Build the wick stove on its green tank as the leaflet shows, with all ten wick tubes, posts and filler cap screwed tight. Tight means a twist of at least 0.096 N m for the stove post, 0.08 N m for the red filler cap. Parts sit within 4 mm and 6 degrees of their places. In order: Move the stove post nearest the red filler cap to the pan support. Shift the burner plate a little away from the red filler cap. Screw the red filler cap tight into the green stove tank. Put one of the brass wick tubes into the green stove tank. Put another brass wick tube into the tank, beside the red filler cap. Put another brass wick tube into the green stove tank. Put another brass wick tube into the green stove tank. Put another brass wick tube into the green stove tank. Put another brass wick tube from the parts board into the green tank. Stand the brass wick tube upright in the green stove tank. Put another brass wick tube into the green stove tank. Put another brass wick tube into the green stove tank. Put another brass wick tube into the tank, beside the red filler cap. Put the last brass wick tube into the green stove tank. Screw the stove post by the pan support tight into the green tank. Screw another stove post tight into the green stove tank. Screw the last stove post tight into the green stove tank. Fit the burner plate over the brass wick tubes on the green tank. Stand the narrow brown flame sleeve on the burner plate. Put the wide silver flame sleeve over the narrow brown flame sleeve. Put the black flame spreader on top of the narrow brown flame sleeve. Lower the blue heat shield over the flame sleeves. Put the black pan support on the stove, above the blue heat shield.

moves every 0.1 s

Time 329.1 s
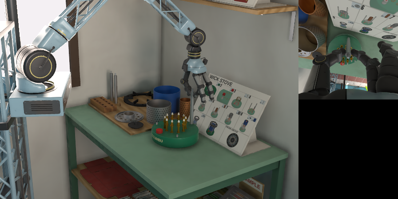C521 R554677749500600501562500421013t500481676i530594676m500517677r470594676e466537722

R499501502500549501500
R500501501500549501500
R500501501500548500500t500505498m500491497
R499501501500547500500t500501500m500498500
R499501501500545500500t500499500m500501500
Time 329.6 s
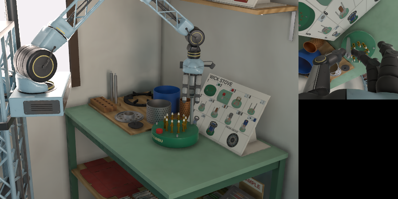C521 R554677750500600501475501403014t500481676i530594676m500518678r470594676e462540733

R500502501500529501500
R500501500499508500500t500499500
R500500499499483500500t500498500m500500499
R500500500500463500500t500496500m500503500
R501500500500453500500t500494500i500513494m500506500r500513494
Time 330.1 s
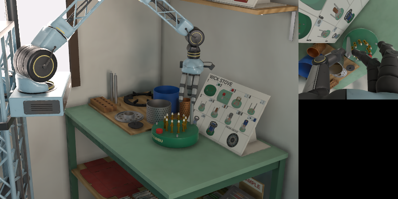C521 R554678750500600500476500403019t500478676i530594676m500520677r470594676e462540734

R500500499500451500500i500517491m500507500r500520489
R499499500500452500500i500517490m500503500r500519489
R500499500501452500500t500498500i500516489r500515490
R500500499501452500500i500514490r500511491
R500500499500453500500i500510492r500507493
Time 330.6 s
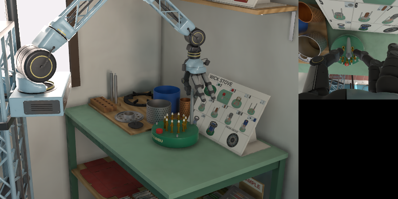C521 R554678750500600500563500423029t500473676i530620661m500525678r470619662e467537723

R500499500500453500500
R500499500500452500500i500502498r500503497
R500500499500452500500r500506495
R499500500501453500500i500503497
R500500500501453500500r500507493
